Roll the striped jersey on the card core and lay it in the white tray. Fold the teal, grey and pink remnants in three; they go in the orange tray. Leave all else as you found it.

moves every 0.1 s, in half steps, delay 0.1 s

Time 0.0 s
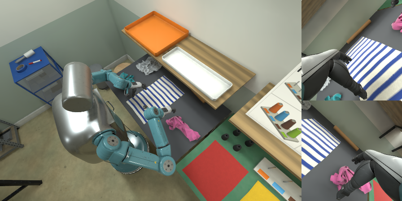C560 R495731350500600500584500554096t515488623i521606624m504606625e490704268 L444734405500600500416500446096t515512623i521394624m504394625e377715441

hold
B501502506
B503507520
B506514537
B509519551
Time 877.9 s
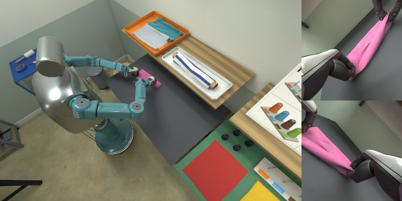C560 R468759439510599512563484576000t516543622i520558625m504557624e449695343 L428765473503600501420503441000t514451621i520444625m504446624e337712483

R486494486504510497500
R488494486505510495500
R486494486505512495500
R486494486503512494500
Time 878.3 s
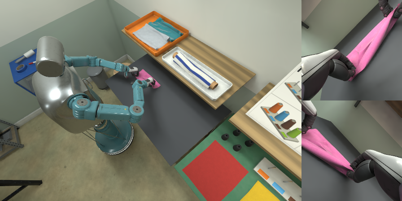C560 R465757436515598515568479570000t516543622i520558625m504557624e448698340 L428765473503600501420503441000t514451621i520444625m504446624e337712483

R486494486503510496500
R485496488504510497500
R487498488504510497500
R489500490503508496500
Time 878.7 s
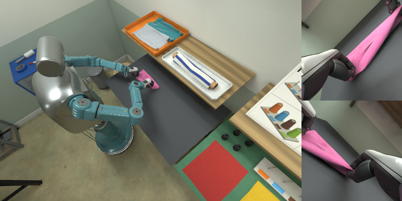C560 R462756433518597516573475564000t516543622i520558625m504557624e447700338 L428765473503600501420503441000t514451621i520444625m504446624e337712483

R493498493
hold
hold
hold
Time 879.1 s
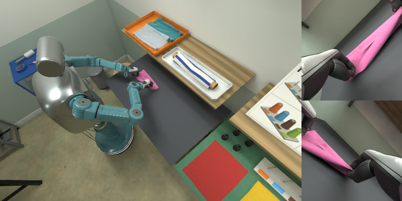C560 R461756432520597516573474563000t516543622i520558625m504557624e447701337 L428765473503600501420503441000t514451621i520444625m504446624e337712483

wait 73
R500494502 L494508501499496504500t505480490
R500488502 L490508501499492504500t504488495i500515494m501504498
R498484502502502500500 L490508499499490504500t502507501i501501498m501495500
R498484502 L490508499499488504500t501523503i501489500m501486501
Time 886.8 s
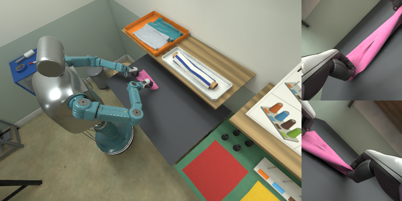C560 R461754432520597516573474563000t516543622i520558625m504557624e447700337 L427765473502600501422502438000t514451621i521443625m504446624e338713483

R499486504 L490508497500488502500t501526504i500488500m500485501
R499486504 L493508495500490502500t501526503i500488500m500488501
R499486504500502500500 L495508495500490502500t500520502i500491501m500493501
R499486504 L497508496500488502500t500508500i500492501m500495501
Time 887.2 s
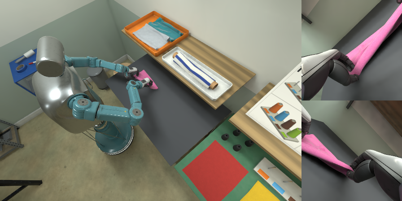C560 R460751433520597517574474562000t516543622i520558625m504557624e447699338 L426765472501600501427502432028t515476624i521433624m504432624e338714481

R499488504e505490505 L497508496500488502500t500509500i500487501m500490501
R500490502 L498508498500490502500t500508500i500486501m500489501
R500492502500502500500 L498508498500490502500t500504500i500487500m500490501
R502492502 L500508500500488502500t500498500i500490500
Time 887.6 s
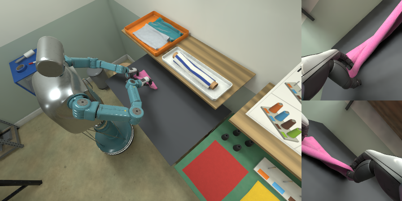C560 R460748433520597517574474561000t516543622i520558625m504557624e448698339 L425765471501600501432502427048t515487624i521424625m504423625e339715479

R501492504 L500508500500488502500t500495500
R502492502 L500508500500490502500i500496500
R500492502 L498508500500490502500i500499500m500498501
R500492502 L498508500498488502500i500500501
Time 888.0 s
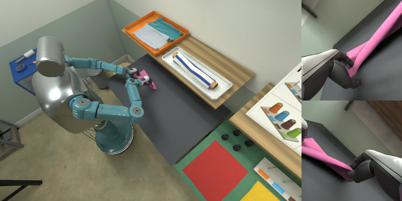C560 R460746434520596517575474561000t516543622i520558625m504557624e448698339 L426765471501600502438502422048t515483624i521419625m504421625e341716477

R500492502 L498508498498488502500i500501501m499500501
R500492502500502500500 L498508498500488502500i499502501
R500494502 L498508498499490504500i499503500m499502501
R500494502 L496510497497488504500i499504500
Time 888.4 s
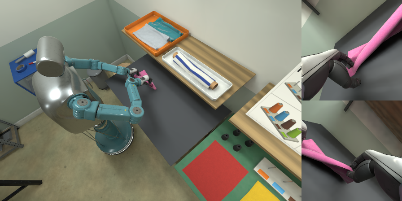C560 R460745434520596517575474560000t516543622i520558625m504557624e448697340 L426765470501600502444502417047t515482624i521420626m504420625e343716475

R500494502 L496510497498488502500i500505500m500503501
R500494502 L496510497498488502500i500504500m500504501
R500494502 L496510497497488504500i500503500m500505500
L497510496497490504500i500502500
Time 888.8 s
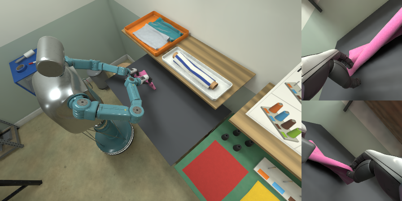C560 R460744435520596517575474560000t516543622i520558625m504557624e449697340 L426765470501600501451502413044t515482624i521424626m504422626e345716473

Lm500505500
hold
Lm500504500
hold
hold
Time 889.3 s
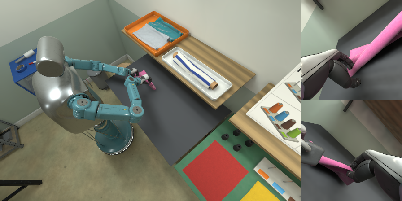C560 R460743435520596517575474560000t516543622i520558625m504557624e449697340 L426765470500600501454501411041t515482624i521426625m504426625e345716472

Lm500504499
Li500499499
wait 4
Li500498501m500501501
hold
hold
hold
Lm499501500
hold
hold
hold
Lm500500501
Li500498500
Li500497501
hold
hold
Lm501500500
hold
hold
hold
Lm500499500
Li500497500
hold
hold
Li500498500
hold
hold
hold
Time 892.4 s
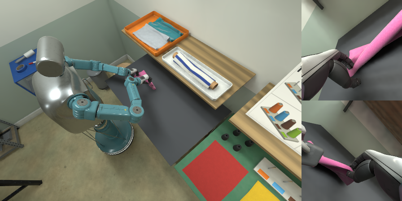C560 R460743435520596517575474560000t516543622i520558625m504557624e449697340 L426765469500600501454501411042t515482624i521425625m504425625e345717472

Lm499500500
hold
hold
Lm500500501
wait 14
Lm501500501
hold
Li500499501
hold
Lm500499501
hold
Lm500499500
hold
Li499498500
hold
hold
Li500498500m500499500
hold
hold
hold
Lm499500501
hold
hold
hold
hold
hold
Lm500499501
hold
hold
hold
hold
Lm501500500
Li501498500
hold
hold
Lm500499501
hold
Li500498500
Lm499499501
Li499499501
hold
hold
hold
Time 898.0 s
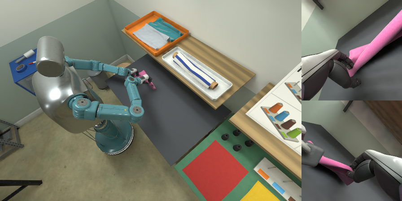C560 R460743435520596517575474560000t516543622i520558625m504557624e449697340 L426765469500600501454501411042t515482624i521425626m504425625e345717472

hold
R502498502 Li500498500
R503496504
R505494507
R507492507
R507492509
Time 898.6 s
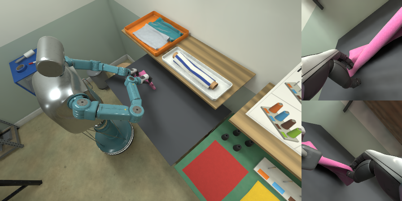C560 R460742435520596517575474560000t516543622i520558625m504557624e449696341 L426765469500600501454501411042t515482624i521425626m504425625e345717472

R507492509498502500500
R507492509
R507492507
R505494505 Lm500499500
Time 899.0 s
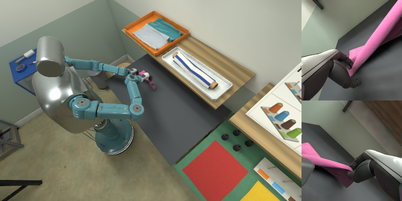C560 R462741437521597516576474560000t516543622i520558625m504557624e449695343 L426765469500600501454501411042t515482624i521425625m504425625e345717472

R504496503
R502498502 Li501498500
hold
Lm501500501
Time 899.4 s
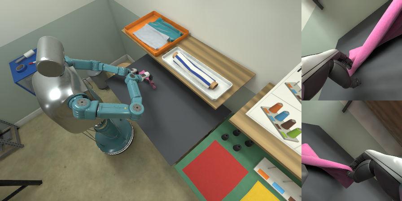C560 R462740438521597516576474560000t516543622i520558625m504557624e449695344 L426765469500600501454501411042t515482624i522425625m505425625e345717472

hold
Li500499500
hold
hold
Lm499499500
hold
hold
Li499498501m500499501
hold
hold
hold
hold
hold
hold
Li500499500
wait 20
Lm499500501
hold
hold
hold
Li501498500
Lm500499500
hold
hold
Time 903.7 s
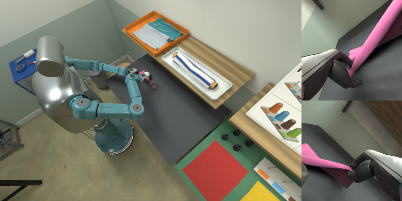C560 R462740438521597516576474560000t516543622i520558625m504557624e449695344 L426765469500600501454501411042t515482624i521425626m504425625e345717472

Lm500499501
hold
Li500499500
hold
hold
hold
hold
hold
Li499499501
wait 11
Li500498499
Lm501499500
hold
hold
Li500499501m500499501
hold
hold
hold
hold
L498508500500498502500
L498506502502498500500t500498500i500501500m499500500
